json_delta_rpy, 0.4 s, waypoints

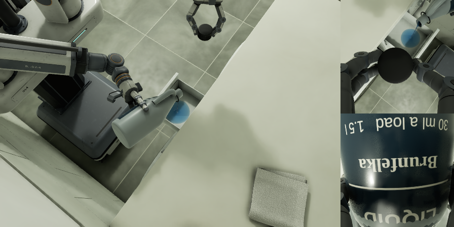R 566 2 953, 91 -42 4, -4 -17 -99, 126, tips 0 -72 146, 12 73 146, -12 74 146. L 582 325 1092, 28 -41 -87, -82 -57 1, 38, tips 0 26 145, 12 -28 146, -12 -31 146. Camera 806 -176 1777, -20 28 -94, 81 59 0

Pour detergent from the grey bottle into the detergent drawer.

{"right": {"position": {"x": 0.3, "y": 0.4, "z": 0.0}, "grip": 0.90, "thumb": {"thumb_x": 0.0, "thumb_y": 31.7, "thumb_z": 5.9}, "index": {"index_x": 0.0, "index_y": -29.1, "index_z": 5.3}, "middle": {"middle_x": 0.0, "middle_y": -29.0, "middle_z": 6.0}}, "left": {"position": {"x": -0.2, "y": 0.2, "z": 0.1}, "rotation": {"roll": 0.2, "pitch": -0.1, "yaw": 0.7}, "grip": 0.19, "thumb": {"thumb_x": 0.0, "thumb_y": -25.9, "thumb_z": -9.6}, "index": {"index_x": 0.0, "index_y": 23.0, "index_z": -7.0}, "middle": {"middle_x": 0.0, "middle_y": 20.9, "middle_z": -5.9}}}
